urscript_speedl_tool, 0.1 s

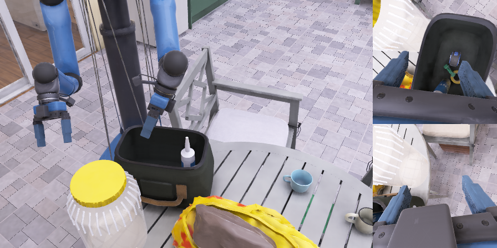R -454 719 743, 12 72 -69, -95 28 13, 94. L -142 682 756, -41 86 -28, 10 35 93, 89. Camera 1764, -2 66 75, 100 4 0

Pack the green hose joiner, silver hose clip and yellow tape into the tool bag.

speedl(in_tool([0.000, 0.000, 0.000, 0.00, 0.00, 0.00]), a=5) # right
rq_move(0) # right
speedl(in_tool([0.082, -0.052, -0.113, 0.17, 0.41, -0.35]), a=5) # left
rq_move(14) # left
